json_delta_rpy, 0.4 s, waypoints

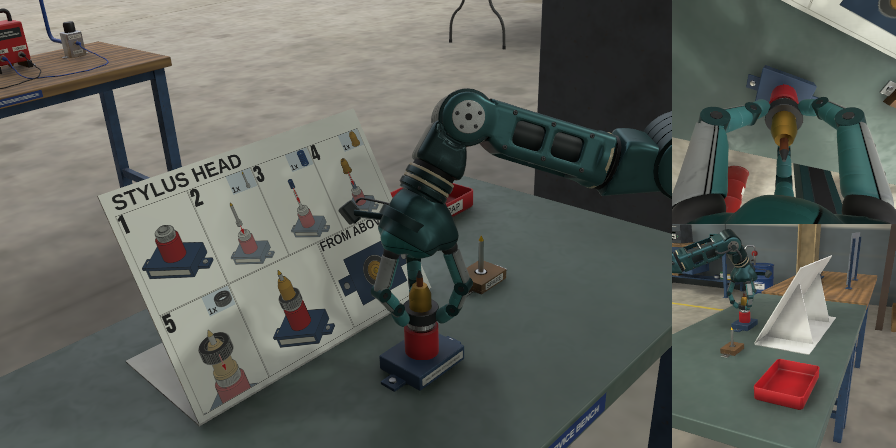R 475 402 948, 0 0 -100, -20 -98 0, 39, tips 0 -28 152, 24 14 152, -24 14 152. Camera -39 997 1448, 67 -60 -43, -69 -71 -8

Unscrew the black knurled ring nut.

{"arm": {"position": {"x": 0.4, "y": 0.1, "z": 0.6}, "rotation": {"roll": 0.0, "pitch": 0.0, "yaw": 48.6}, "grip": 0.26, "thumb": {"thumb_x": 0.0, "thumb_y": -0.9, "thumb_z": 0.6}, "index": {"index_x": 1.1, "index_y": 0.8, "index_z": 0.6}, "middle": {"middle_x": -0.9, "middle_y": 0.4, "middle_z": 0.8}}}
